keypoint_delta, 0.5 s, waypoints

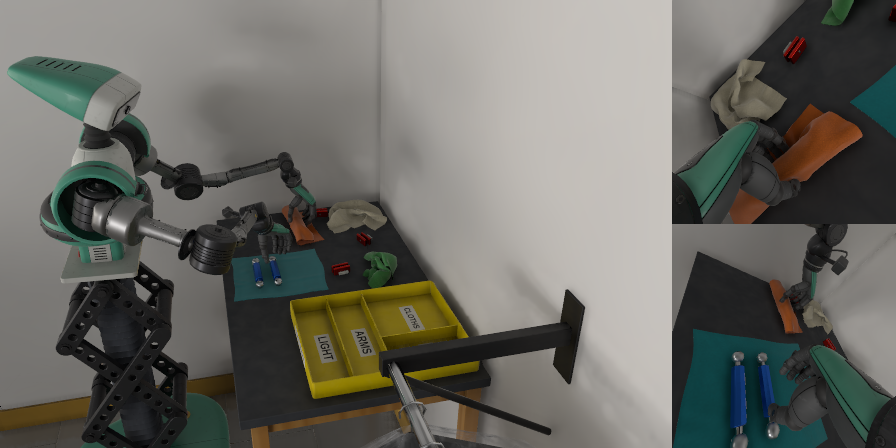R -222 988 1683, -1 100 0, 41 0 91, 45, tips 15 17 124, 21 77 125, 4 77 125, -12 77 121, -27 80 109. L -156 1030 1983, -33 94 -6, -92 -34 -18, 40, tips 16 -18 125, 21 -73 126, 4 -72 125, -13 -69 122, -27 -68 109. Base. Camera 1069, -1 47 88, 100 3 0

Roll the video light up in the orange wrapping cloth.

R500500500498500496502500504t500500500i500500500m500500500r500500500l500500500 L529518501465466499427476489t501482497i500511498m500503499r500503499l500500500 B500500500
